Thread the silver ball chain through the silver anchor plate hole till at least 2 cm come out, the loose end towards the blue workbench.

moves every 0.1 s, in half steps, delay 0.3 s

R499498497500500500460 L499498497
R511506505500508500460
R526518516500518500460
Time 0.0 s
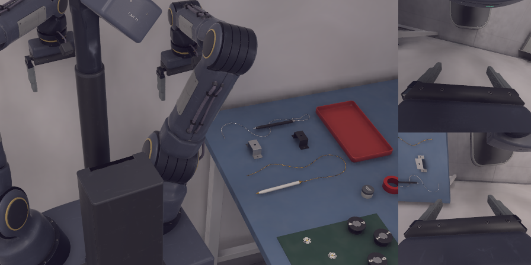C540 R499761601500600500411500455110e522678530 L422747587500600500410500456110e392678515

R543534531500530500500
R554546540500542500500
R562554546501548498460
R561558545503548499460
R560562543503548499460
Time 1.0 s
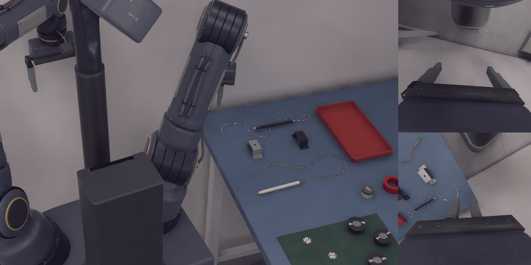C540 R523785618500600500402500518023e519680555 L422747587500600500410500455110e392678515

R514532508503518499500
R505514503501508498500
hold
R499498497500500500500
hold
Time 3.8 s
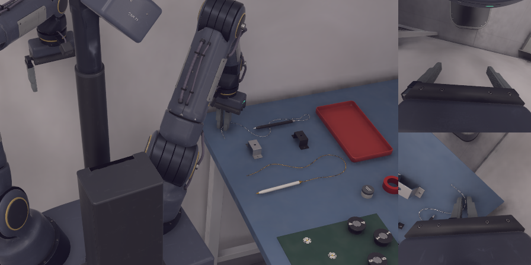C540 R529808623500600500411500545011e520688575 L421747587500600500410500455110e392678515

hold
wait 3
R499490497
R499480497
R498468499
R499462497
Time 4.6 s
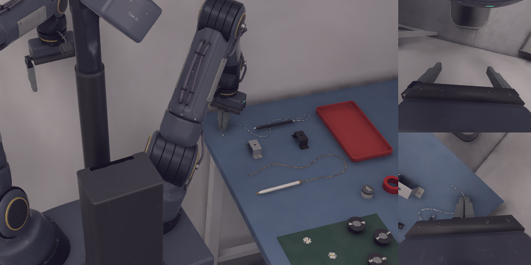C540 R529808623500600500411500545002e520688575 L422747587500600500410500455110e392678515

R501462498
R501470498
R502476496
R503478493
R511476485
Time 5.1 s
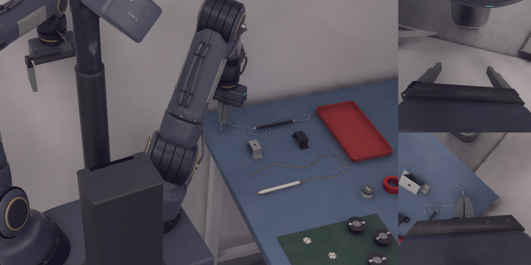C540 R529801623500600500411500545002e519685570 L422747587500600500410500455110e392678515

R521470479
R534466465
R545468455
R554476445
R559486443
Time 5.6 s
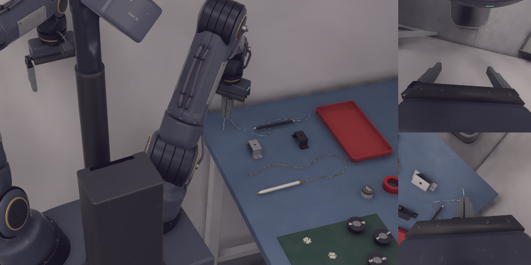C540 R532795621500600500411500545002e519683564 L422747587500600500410500455110e392678515

R555494446
R551498451
R538500460
R528504469
R517504482
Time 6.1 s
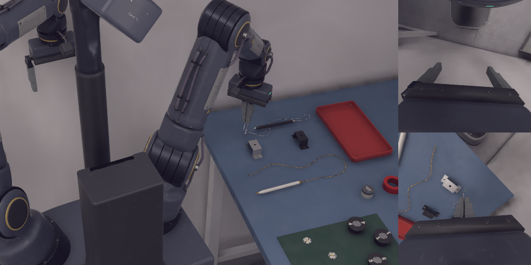C540 R547790607500600500411500545002e520680554 L422747587500600500410500455110e392678515

R509502489
R503500495
hold
hold
hold
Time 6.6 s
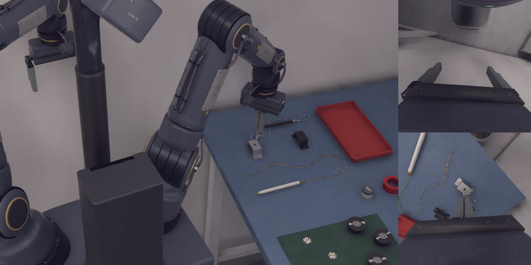C540 R552791602500600500411500545002e520680553 L422747587500600500410500455110e392678515

hold
hold
hold
hold
hold
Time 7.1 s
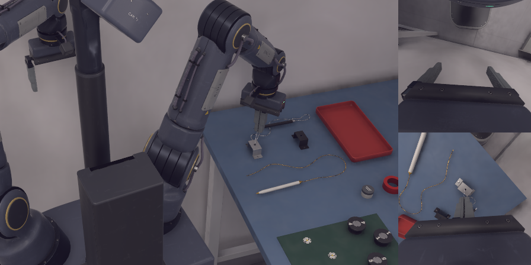C540 R552791601500600500411500545002e520680553 L422747587500600500410500455110e392678515

hold
hold
hold
hold
hold
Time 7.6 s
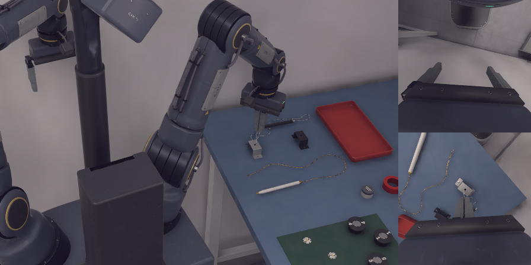C540 R552791601500600500411500545002e520680553 L422747587500600500410500455110e392678515

hold
hold
hold
hold
hold
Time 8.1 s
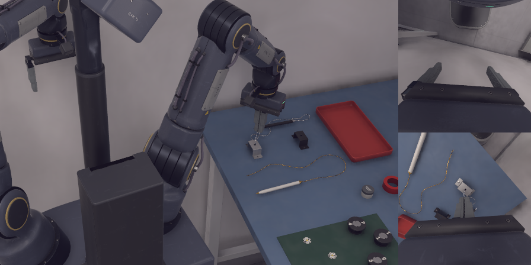C540 R552791601500600500411500545002e520680553 L422747587500600500410500455110e392678515

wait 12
R498498499
hold
R496498500
hold
R496500500
hold
R500504500
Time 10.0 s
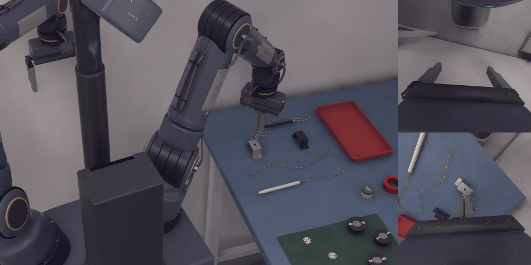C540 R552791602500600500411500545002e520680553 L422747587500600500410500455110e392678515

R500506500
R500508500
R500508500
R500508500
R501510498
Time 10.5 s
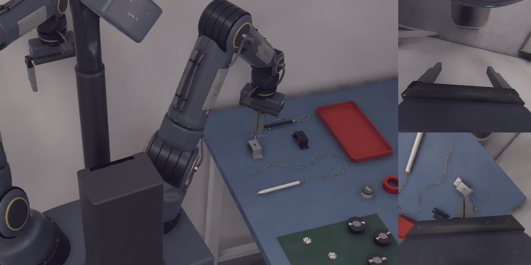C540 R552793603500600500411500545002e520680555 L422747587500600500410500455110e392678515

R501518498
R499524497
R499526497
R499524497
R499518497
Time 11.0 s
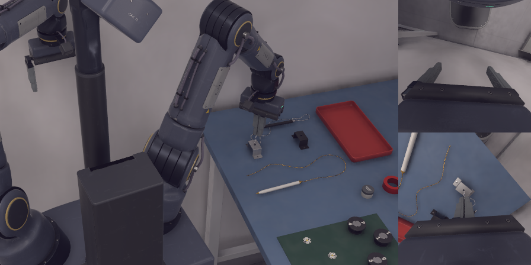C540 R552797603500600500411500545002e521682559 L422747587500600500410500455110e392678515

R499510497
R499504497
hold
hold
R499498497500500500517
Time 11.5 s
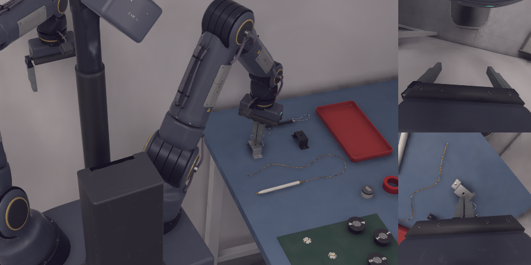C540 R552802603500600500411500545002e522683562 L422747587500600500410500455110e392678515

hold
hold
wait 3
R499496497
R499486497
R499472497500500500540
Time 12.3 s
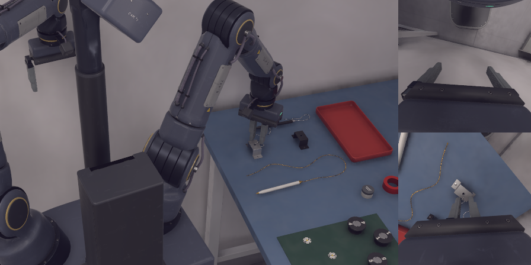C540 R552802603500600500411500545019e522683562 L422747587500600500410500455110e392678515

R499448497500500500540
R500424500502500501528
R500412500
R499412497500500500500
R499432497
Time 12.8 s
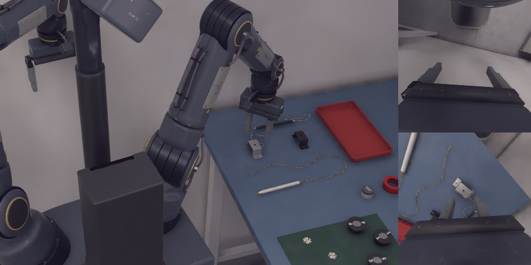C540 R552794603500600500411500545054e521681558 L422747587500600500410500455110e392678515

R499456497
R499478497
hold
hold
hold
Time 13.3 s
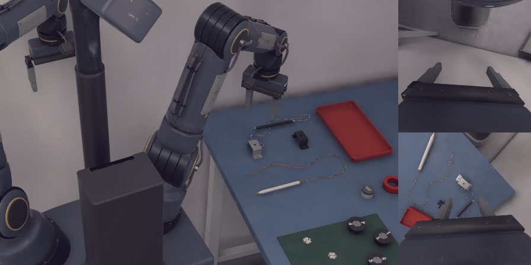C540 R552777603500600500411500545060e518678545 L422747587500600500410500455110e392678515

hold
hold
hold
hold
hold
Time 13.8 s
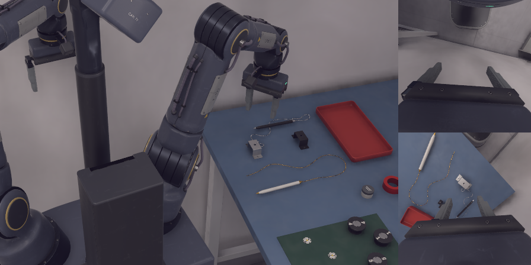C540 R552777603500600500411500545060e518678545 L422747587500600500410500455110e392678515

hold
hold
hold
hold
hold
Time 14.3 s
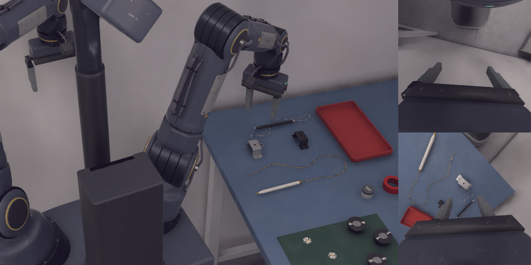C540 R552777603500600500411500545060e518678545 L422747587500600500410500455110e392678515

done
